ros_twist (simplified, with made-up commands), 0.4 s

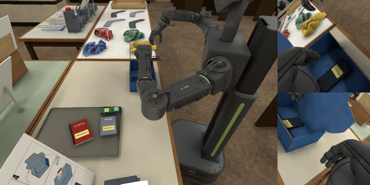R 446 -265 156, -7 5 -100, 71 71 -1, 44, tips 13 11 104, 18 68 105, 3 68 105, -11 69 102, -23 70 92. L 424 65 122, -6 -5 -100, -39 92 -2, 81, tips 12 20 98, 17 -99 99, 3 -99 100, -10 -100 97, -24 -96 80. Base. Camera 210 841 642, 24 -72 -65, -95 -32 1

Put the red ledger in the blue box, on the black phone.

right_twist: {linear: {x: 0.000, y: 0.001, z: 0.000}, angular: {x: 0.00, y: 0.00, z: 0.00}}
right_gripper: {position: 0.045}
right_thumb: {thumb_x: 0.000, thumb_y: 0.000, thumb_z: 0.000}
right_index: {index_x: 0.000, index_y: 0.000, index_z: 0.000}
right_middle: {middle_x: 0.000, middle_y: 0.000, middle_z: 0.000}
right_ring: {ring_x: 0.000, ring_y: 0.000, ring_z: 0.000}
right_little: {little_x: 0.000, little_y: 0.000, little_z: 0.000}
left_twist: {linear: {x: -0.069, y: 0.280, z: 0.008}, angular: {x: 0.00, y: 0.01, z: 0.23}}
left_gripper: {position: 0.081}
left_thumb: {thumb_x: 0.000, thumb_y: 0.000, thumb_z: 0.000}
left_index: {index_x: 0.000, index_y: 0.000, index_z: 0.000}
left_middle: {middle_x: 0.000, middle_y: 0.000, middle_z: 0.000}
left_ring: {ring_x: 0.000, ring_y: 0.000, ring_z: 0.000}
left_little: {little_x: 0.000, little_y: 0.000, little_z: 0.000}
cmd_vel: {linear: {x: 0.000, y: 0.000}, angular: {z: 0.000}}
